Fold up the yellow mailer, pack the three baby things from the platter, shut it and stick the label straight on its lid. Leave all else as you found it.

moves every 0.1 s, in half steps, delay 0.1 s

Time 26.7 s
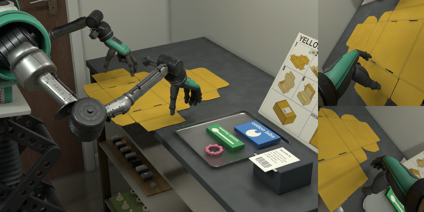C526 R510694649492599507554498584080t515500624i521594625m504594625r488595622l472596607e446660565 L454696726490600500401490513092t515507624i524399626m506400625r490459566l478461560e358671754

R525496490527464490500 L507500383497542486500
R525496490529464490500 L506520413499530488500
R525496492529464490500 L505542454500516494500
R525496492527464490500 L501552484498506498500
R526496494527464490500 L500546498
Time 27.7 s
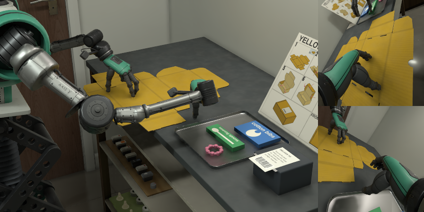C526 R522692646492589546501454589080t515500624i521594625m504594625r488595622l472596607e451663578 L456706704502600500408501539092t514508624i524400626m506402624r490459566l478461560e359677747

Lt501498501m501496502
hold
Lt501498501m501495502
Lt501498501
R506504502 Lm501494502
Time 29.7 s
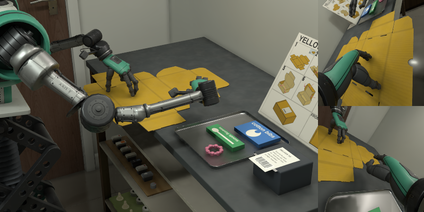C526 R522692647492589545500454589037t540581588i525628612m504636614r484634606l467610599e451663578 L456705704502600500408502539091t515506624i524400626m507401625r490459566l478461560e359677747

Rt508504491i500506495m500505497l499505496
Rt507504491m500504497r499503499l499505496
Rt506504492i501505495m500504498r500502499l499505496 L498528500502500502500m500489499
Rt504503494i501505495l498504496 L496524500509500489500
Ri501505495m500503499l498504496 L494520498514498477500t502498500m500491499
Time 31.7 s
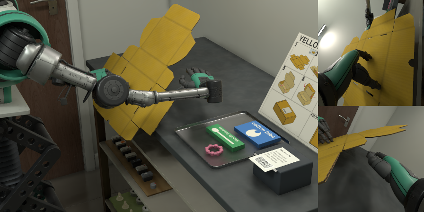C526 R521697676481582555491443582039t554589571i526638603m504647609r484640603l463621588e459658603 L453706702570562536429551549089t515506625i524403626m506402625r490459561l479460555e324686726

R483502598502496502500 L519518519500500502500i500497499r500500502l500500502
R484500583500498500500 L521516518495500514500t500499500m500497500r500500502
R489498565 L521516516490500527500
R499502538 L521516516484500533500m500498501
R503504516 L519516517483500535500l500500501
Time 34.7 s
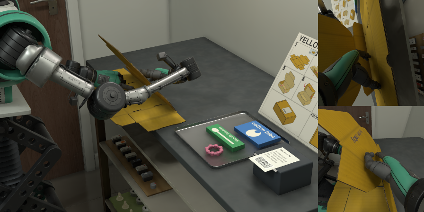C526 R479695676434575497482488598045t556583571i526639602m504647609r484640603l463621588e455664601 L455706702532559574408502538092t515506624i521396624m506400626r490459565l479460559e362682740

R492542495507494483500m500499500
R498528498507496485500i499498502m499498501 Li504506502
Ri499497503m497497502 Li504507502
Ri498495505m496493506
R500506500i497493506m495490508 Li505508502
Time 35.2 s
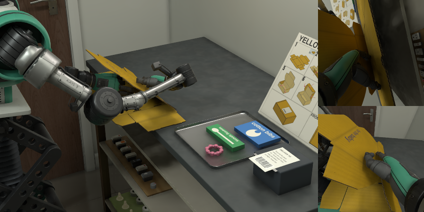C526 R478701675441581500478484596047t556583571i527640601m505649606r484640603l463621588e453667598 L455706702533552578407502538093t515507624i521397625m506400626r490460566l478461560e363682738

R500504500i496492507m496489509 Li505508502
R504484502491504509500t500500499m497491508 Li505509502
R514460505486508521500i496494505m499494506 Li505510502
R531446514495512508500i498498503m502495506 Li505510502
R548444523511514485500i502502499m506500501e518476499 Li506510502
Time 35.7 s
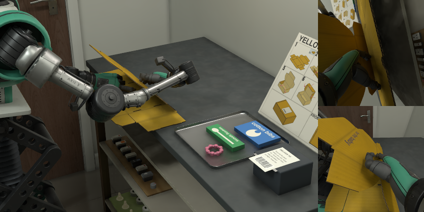C526 R479695676434575498483487598039t556583570i522633607m501641613r484640603l463621588e454666600 L455706702534552578407503538093t515507624i522398625m506400626r490460566l478461560e363682738

R573456513522516470500i506506495m505505496 Li506510502
R596468495526516466500i504505495m501506495 Li506511502
R606482466525514464500i501503497m499504496 L498500506495500510500
R604490442523512462500i499502498 L501490508487500513500i505512503e507490514
R586500413517510463500 L501484512481502515500
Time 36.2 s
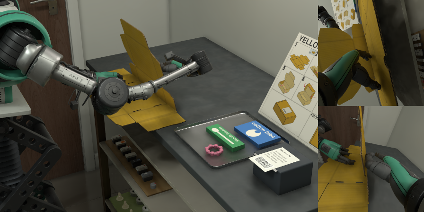C526 R501687675457588522490471595044t556583570i526638604m505646609r484640603l463621588e458660599 L455705702533555577408502538091t515507624i525401625m506400626r490460566l478461560e363682739

R568506391513508465500m499500499 L503480514477506516500
R555512378510508467500 L505482514477514518500i502503500
R551514376510508469500 L509484513477518516500i498496499
R517518380510508473500e461510409 L511488515479520514500i496492498
R476522388510510477500 L511488517479522514500i496492498
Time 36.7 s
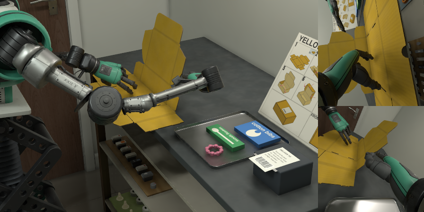C526 R519690648486593535488463592045t556583570i525640601m504646608r484640603l463621588e456659583 L457701705531573561412499547088t515507624i527406627m506400626r490460566l478461560e362678745

R431526407507512487500e408518370 L509490513479522514500
R405524433506512496500e399506379 L509490513481520513500
R390524452506510502500i500499500 L509496513483518513500
R389522460506510502500e390502420 L511498513483518513500
R391522460506508504500i500499501e380524451 L511500513485520513500
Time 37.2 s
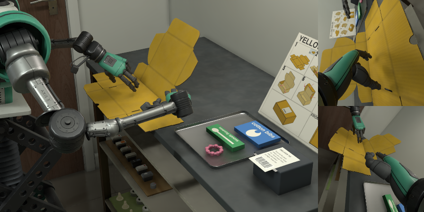C526 R500696628498591541494459591045t556583570i525639602m504646608r484640603l463621588e434662553 L460700708531585542421498562092t515507624i524400625m506400626r490460566l478461560e361671753

R384532454508508503500e365536470 L513500513485522513500
R378544451512508503500 L513502513485524515500
R376556453514506503500 L513502515485524517500
R381566459516504503500 L513502513485526517500
R385580470518502503500 L515504513485526517500
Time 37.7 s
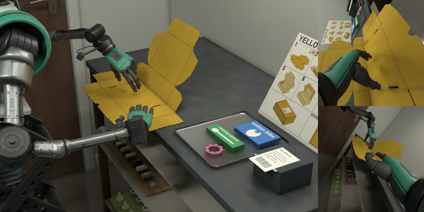C526 R471705616502587550500450587044t556583570i525639603m504646608r484640603l463621588e399668545 L463700711526593525435497576092t515507624i524400625m506400626r490460566l478461560e363665758

R391592486522500502500e400516534 L515506513487526515500
R405602517522498502500 L513510511489522513500
R424608550522500502500 L509516509491516511500
R440598577518500503500 L506520504
R449580592514498501500 L502522502498502502500
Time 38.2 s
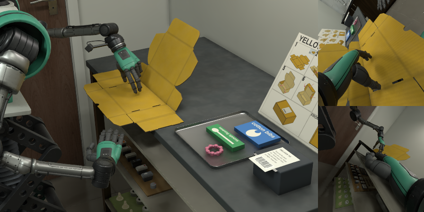C526 R447729620502576565502435576044t556583570i525639603m504646608r484640603l463621588e376674555 L466703713518598511451499587092t515507624i524400625m506400626r490460566l478461560e369663757

R459548599 L500520500
R470522603500500500500 L498518500
R478504602496500500500 L498524500
R481500600496500500500e494512527 L500528500
R493494591e504514522 Li501500501
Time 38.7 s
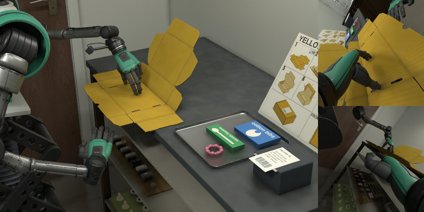C526 R438738646501574568501432574044t556583570i525639603m504646608r484640603l463621588e373682567 L466705713520598509451502587092t514507624i523400625m506400626r490460566l478461560e369664757

R504488578
R517484563 L500528502
R522482551
R516488531 Lt501499501
Li502498499
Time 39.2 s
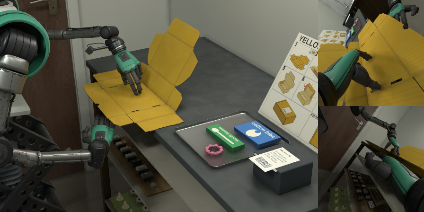C526 R439734663501574567501433574044t556583570i525639603m504646608r484640603l463621588e376686573 L466705713520598508451502587092t514507624i523401626m506400626r490460566l478461560e369664757

Lt502498501
hold
hold
hold
R492482503500508500500 L500528502504500504500t502499500
R482462507502514500500 L500528502502500502500
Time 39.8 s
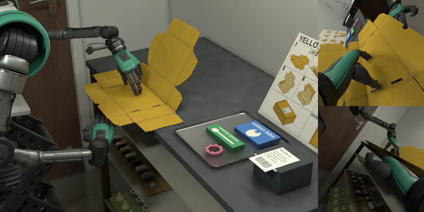C526 R439734663501574567501433574044t556583570i525639603m504646608r484640603l463621588e376686573 L466705713520598508451502587091t515507625i523400625m506400626r490460566l478461560e369664757

R481452515506520500500e451476490 L498528502502500502500t501498500
R486452523510522499500m500501500e459476489 Lt501497500i502497499
R492452531512526499500m500502499e463480493 Lt502496500
R501454538512528497500m501504497r500503497e468486502
R515458541512528495500m501505495r499507493l498504496e479494510
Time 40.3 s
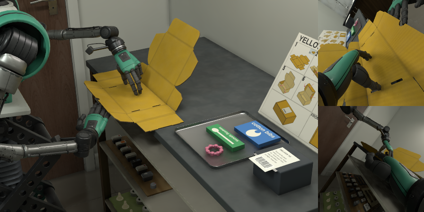C526 R436724667513571570514429569044t556583570i525639603m504645610r484636607l463619590e366681571 L466705713520598508451503587093t515508623i523401625m506400626r490460566l478461560e368664757

R527462542510526495500m501506494r498510490l496503496e493502515 Lt502495502i503497500
R537470537504524498500m500505494r498511488l495503496e516508503 Li504498500
R541478533496520500500m498502496r496512488l497503496 L498526502i504501501
R542488525488514505500m499497502r494511488l501503497 Lt505496501i503503501
R544494519484508505500m499496504r491507492l503501499e561516481 Lt505496501i503504501
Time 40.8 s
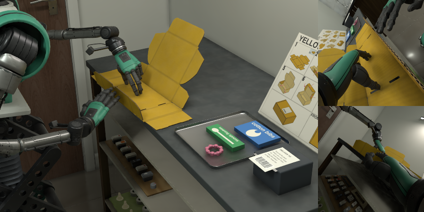C526 R442716675529567568527426562047t556583570i525639603m505651604r486641601l459622587e366681571 L466706713520597510451501587094t513507624i524396624m506400625r490460566l478461560e369664757

R541498513484504505500m500497504r490500499l503500501e535518507 Li503505501
R535502505484502507500r491496503l503498502e506516526 Lt506496501
R519488483487496509500r493496504e500504504 Li502506501
R505472456488490507500m500499502l500501499e504484468 Li502507502m500499500
R493468428488482507500m500499501r494498502l499504496e517464429 Lt507495502i502508502
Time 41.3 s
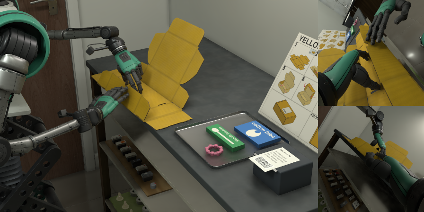C526 R449714677528576559531435569045t556583570i525639603m504647608r479645597l464619590e374684571 L466706713520597510451502587094t513507624i524396624m506400625r490460566l478461560e369664757

R487474411488476507500r494498501l499503497e527448408 Li502509502
R487488401488474507500m500500499r494498501e523438410 Lt507495502i502509502
R490500396488476505500r495498501e503442432 Li502510502
R500514394490482505500r495499500l500499501e485452457 Lt508494502
R506526393492488505500r495498500 Li501511503
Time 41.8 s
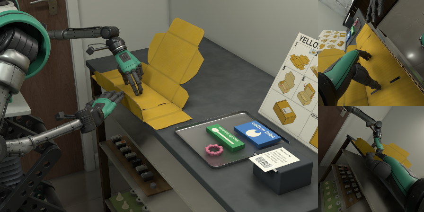C526 R445709654514582555520443580044t556583570i525639603m504646608r472642599l463622587e377672551 L466706713520597509451502587094t514508624i524397624m506399626r490460566l478461560e369664757

R511528409492492503500r495498501
R509524431r495497502 Lt508494501i501512503
R507514461l501500500
Lt508493501i501513503
Lt508492501i500513502
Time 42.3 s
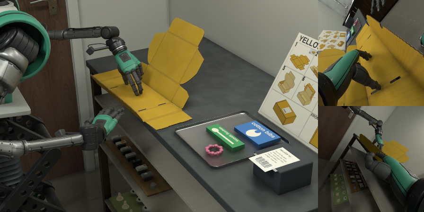C526 R446714634510584553515446583045t556583570i525639603m504647608r467641599l462620589e372666548 L466705713521597509452502587095t514508624i524397625m506399626r490460566l478461560e369664757

hold
Lt509491501i500514502
Lt509491502
R500500502 Li500515503
Lt509491502i500515503
Li500515503
Lt510490503i500516503
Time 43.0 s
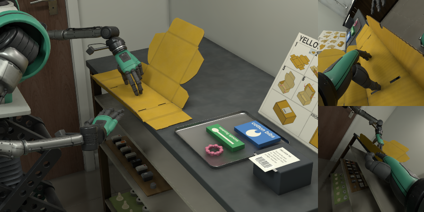C526 R446714634510585552515447583044t556583570i525639603m504647608r466641599l462620589e373666548 L466705713521597509452502588094t514508623i524398625m506399626r490460566l478461560e369664757

Lt510489503
hold
R516498493490494503500 Lt510489502i500516502
R538492475474486504500
R563486463462480503500 Li500516502
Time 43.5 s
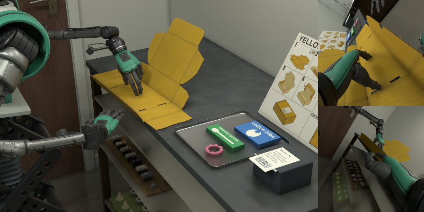C526 R448714633507587549513451586044t556583570i525639603m504647608r466641599l462620589e374665547 L466705713521597509452503588093t514508624i524400625m506399626r490460566l478461560e369664757

R577484460456478503500 Lt511489502
R580482472460480503500
R578484492472486502500e624466489
R573478513482488501500r496498501
R570464525484488499500r495498501 Lt511488502
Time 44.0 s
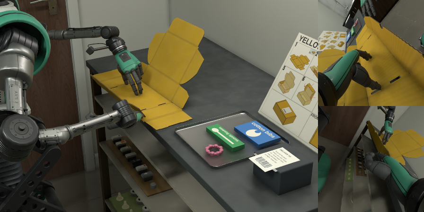C526 R466711626499598521499479598044t556583570i525639603m504647608r467641599l462620589e405657538 L466705713521597508452503588093t515508624i524400625m506399626r490460566l478461560e369664757

R563454531482484499500r494497500
R555458538482482497500r494497501e589496537
R550462546484478497500m498502499e575532559
R545470561488472497500m497502499e574550579 Lt511487503i500514503
R539478571488466497500m496502499
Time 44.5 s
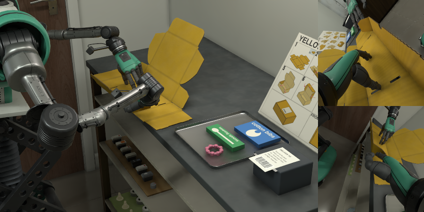C526 R480701634498600505481495598044t556583570i525639603m505646609r464641598l461619590e430655546 L466705713521597508452503588093t515508624i524400625m506399626r490460566l478461560e369664757

R534488578490464495500m497503498
R528496578492466495500m499503497
R518508575492466497500m502502497 Li500513502
R505514570494466496500m504505494 Lt510488502
R490518557494466496500m504501498e528500556 Li500513501
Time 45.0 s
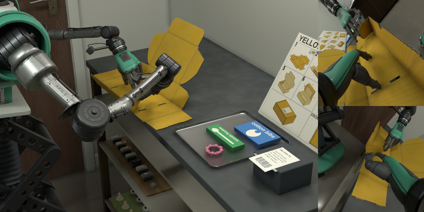C526 R486700653501600496452504587045t556583570i525638603m503649606r464641598l461619590e447664570 L466705713521597508452503588092t515507625i524400626m506399626r490460566l478461560e369664757

R479518540496470494500i501500499m501498502 Lt510489502
R476516524496476496500i501502498m499496504
R479514514498484498500i502501498
R488508507498492498500i502501498
Ri501500500 Li500513502
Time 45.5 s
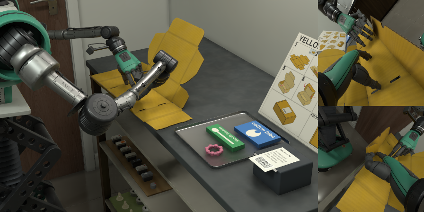C526 R481704660506600493434509575045t556583570i526639601m505647608r464641598l461619590e451664580 L466705713521597509452502588092t515507624i524400625m506399626r490460566l478461560e369664757

Ri500499502
Ri499497504
R506494500502504502500
R520478495502514502500i499497503 Lt509490502
R537458485504522504500 L494528502502498504500
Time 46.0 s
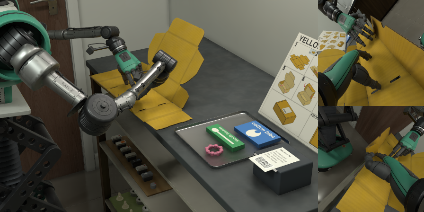C526 R481703660505600494435508576044t556583570i525637605m504647608r464641598l461619590e451664580 L466705713521597509452502588092t515507624i524400625m506399626r490460566l478461560e369664757

R554434474506520504500i500502497 Li500513503
R569430463506516504500i500502497
R588458445506516504500i501502498
R599492432506516506500 Li501512502
R603516424506516506500
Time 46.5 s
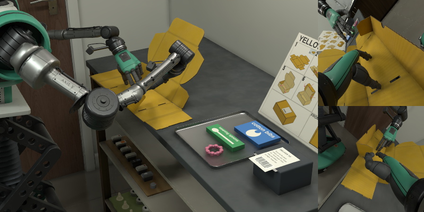C526 R498690650501600499449502586045t556583570i526638603m504647608r464641598l461619590e454659577 L466705713521597509452502588091t515507625i523401626m506399626r490460566l478461560e369664757

R601526434506516504500
R599534462506516502500 Lt509491502
R592536495506514502500
R582538524506512502500 Lt509491501i501511501
R567538543506512502500 Lt509492501
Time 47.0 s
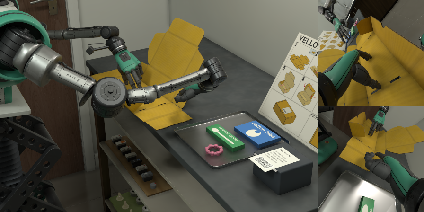C526 R522697640497600506461494592045t556583570i526638603m504647608r464641598l461619590e459654585 L466705713521597509452502588091t515507625i524401626m506399626r490460566l478461560e369664757

R548536553504510500500
R530532556504508500500 Lt508491502
R509530564502506498500
R493528563 Li501511502
R479516536498504498500
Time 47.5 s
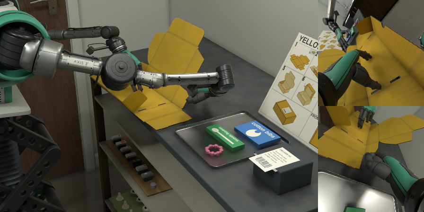C526 R529705654496599510468489594045t556583570i526638603m504647608r464641598l461619590e465644607 L466705713521597509452502588092t515507624i524400625m506399626r490460566l478461560e369664757

R470498504498504498500
R458482475496508498500 Li500511502
R449472464494510498500e466542394
R439472464492510499500i501500499e464528396
R432476473492510501500
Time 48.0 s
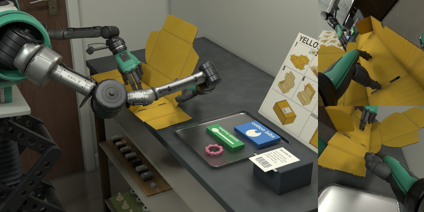C526 R520702651499600506474494596045t556583570i525638603m504647608r464641598l461619590e458658590 L466705713521597509452502588092t515507624i524400625m506399626r490460566l478461560e369664757

R425480486492514501500i501501498 Lt507491502i501510503
R420480500490520499500i502501499
R417486518490522499500i502497504 Li501510502
R416490532490524501500i502495505
R419498546494530502500i501495505 Li501509501
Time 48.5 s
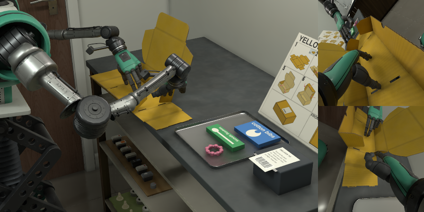C526 R499698650501600497491503600044t556583570i526636604m504647608r464641598l461619590e448661569 L466705713521597509452502588091t515506624i523401626m506399626r490460566l478461560e369664757

R424504558496538502500i501499502
R437510569498544502500i500503497
R452510578500548500500i499504496
R470516578502546500500m502501500 Lt507492501
R485516571502542500500t500500499i499502498 Li501509501
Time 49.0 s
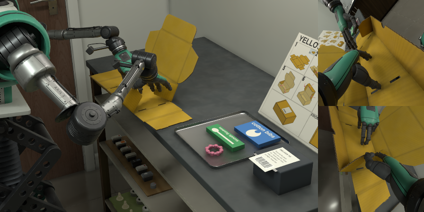C526 R483699665499600495527505596044t556583570i526637604m504647609r464641598l461619590e444665569 L466705713521597509452502588091t515507624i523400626m506399626r490460566l478461560e369664757

R496518558500534500500t500500498m502501499
R501516546500526500500m501500499
R502512526500514500500m500502497 Lt507492502
Rm498502497
Rm496501498
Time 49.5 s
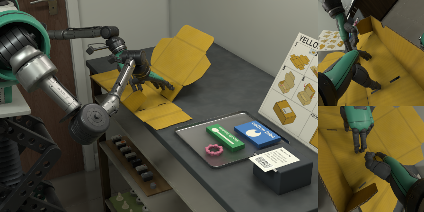C526 R481702677498600496549505587045t556583568i526638603m506648607r464641598l461619590e444672580 L466705713520597509452502588092t515507624i524400625m506399626r490460566l478461560e369664757

Rm496499500
Rm497497503 Li502509502
Rm499496505
R504502502m501495506
Rm504495506
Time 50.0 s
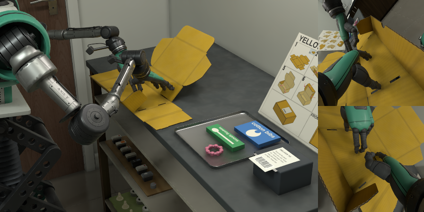C526 R481702677498600496549505587044t556583568i526638603m502646609r464641598l461619590e444672580 L466705713520597509452502587092t515507624i524400625m506399626r490460566l478461560e369664757

Rm506497503 Lt507492502
Rm506501499
Rm504506494
Rt501499502i500497504m499501498r499493506l503500501
R502484502t512483521i495456523m496444514r522459523l510480516 Li501509503
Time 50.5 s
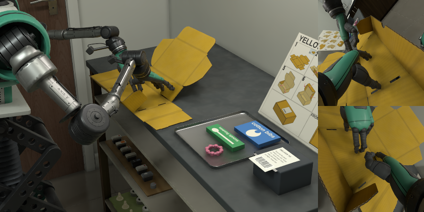C526 R481702677498600496549505587044t556583568i526638603m509646610r464641599l461619590e444672580 L466705713521597509452502587091t515506625i524400625m506399626r490460566l478461560e369664757

R502458502t506458542i495459522m496437514r520463521
R504432502t476434550i497469512m497453503r513474511l506486509
R504420500t453438535m499493500r506487502l503493504 Li501508501
R517420489498506502500t455460513m499508502r504491501 Lt507493501i501507501
R540430471494512504500t478480501i500499500
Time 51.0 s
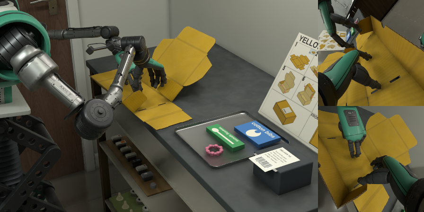C526 R482688676498600496549505587064t531512625i521595626m504587624r487598622l471596606e448669581 L466705713521597509452502588091t515506625i524400626m506399626r490460566l478461560e369664757

R565448453492518507500t491492499m500505500 Lt507493501
R580468442491524509500t496496499l501499501
R587480435491526509500t495499499 Lt507494502i502508501
R589486435489526509500t499499500l501499500
R584502442491524509500l500501500
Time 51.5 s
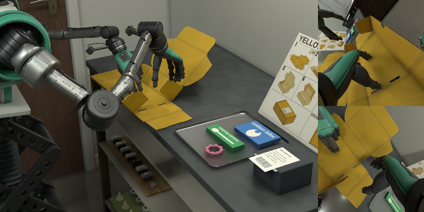C526 R499677663490599490563514576080t514500624i521594626m504594625r488595622l472595607e453662581 L466705713521597509452502588091t515506625i524400626m506399626r490460566l478461560e369664757

R573528450490522507500t501500500
R550556466494514502500 Lt506494501
R525578484496506500500 Li501507501
R508582497
R502572502 Lt506494501
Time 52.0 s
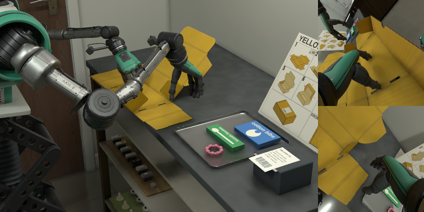C526 R511689653484598486572521566080t515500625i521594626m504594625r488595622l472594607e454660580 L466705713520597509452502587092t515507624i524400625m506399626r490460566l478461560e369664757

R502554502 L496526504
R502540502 L496520502
R502530502 L496514502
R500528502 L496508502
R500520500 L496506502i501508502
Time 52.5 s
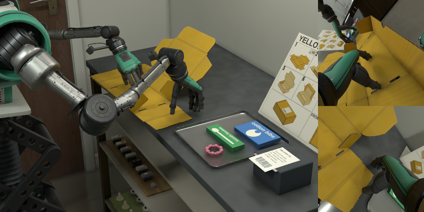C526 R512700653485598486572521566080t515500624i521594626m504594625r488595622l472594607e451664579 L466705713520598509452502588091t516506624i524400625m506399626r490460566l478461560e369664757

R500510500
Li501506502
Lt502497501
Lt501497501i500504501
hold
Lt500498500i500503500
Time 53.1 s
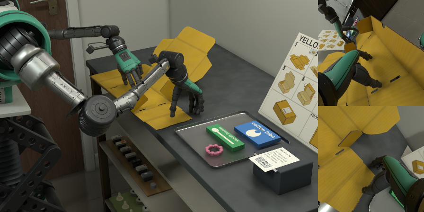C526 R512702653485598486572521566080t515500624i521594626m504594625r488595622l472594607e450665579 L466705713520598509451501587087t518503625i524402626m506399626r490460566l478461560e369664757

R498498500 Lt499498500i500502500
Lt499499500
Lt499499500i500502500
Lt498499500i501501500
hold
R500502500
R498504500 L498506502t498500501i501500501
R496504498
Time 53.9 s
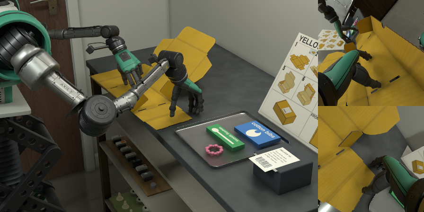C526 R511702653485598486572521566080t515500624i521594626m504594625r488595622l472594607e450665579 L466705713519598509451501587087t517503625i524402626m506399626r490460566l478461560e369664757

R494504496 L498506500t498501500
R492504495 Lt499502500
R485504491500502500500 Lt499503499i500499499
R481506487500504500500 L498504500
R475506486500506500500
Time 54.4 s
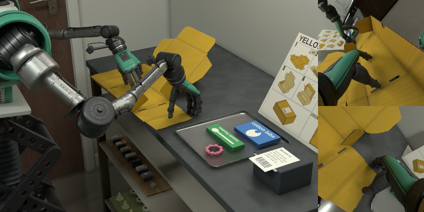C526 R509703652485598486572521566080t515500624i521595625m504594625r488595622l472594607e449665577 L466705713519598509451502587089t514505625i524402626m506399626r490460566l478461560e369664757

R473506484500508502500i500499500 Lt501501500
R469506482498508502500i500497500
R471506482498508502500m500499501 L500504500
R481506489i501496501
L500504500
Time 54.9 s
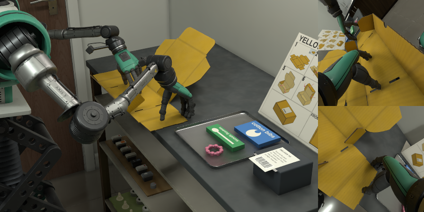C526 R503703649485598488577519561081t515500624i521596625m504595625r488595622l472594607e445666570 L466705713519598509452501587092t515507625i524399625m506399626r490460566l478461560e369664757

hold
Ri500496500
R498502498m500498500 L500506500t500500499
R500484500 L500510500
R504466496500494502500 L500516500
R505460484504480500500m501500500 L500520500t501500500
